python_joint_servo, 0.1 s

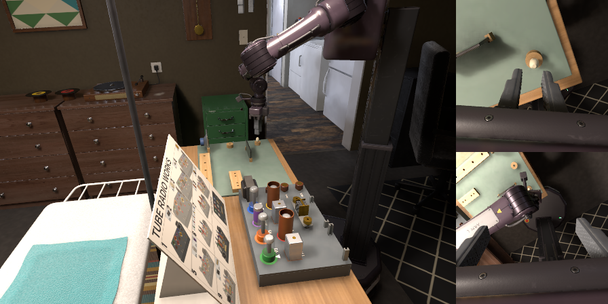R joints 149 -12 -117 70 -78 67 164, 436 87 574, 0 0 -100, 0 -100 0, 110. L joints 60 33 -93 98 -73 -28 150, 381 108 81, 0 0 -100, -3 -100 0, 24. Torso joints 934. Base. Camera 41 1250 595, 35 -81 -46, -93 -38 -5
right.servo_j([2.599, -0.205, -2.043, 1.225, -1.359, 1.168, 2.868])
right.gripper.move(0.110)
left.servo_j([1.044, 0.582, -1.630, 1.717, -1.269, -0.485, 2.618])
left.gripper.move(0.024)
torso.move(0.934)
base.move(0.000, 0.000, 0.000)

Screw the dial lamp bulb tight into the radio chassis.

right.servo_j([2.599, -0.206, -2.042, 1.225, -1.359, 1.168, 2.869])
left.servo_j([1.024, 0.560, -1.640, 1.666, -1.234, -0.490, 2.575])
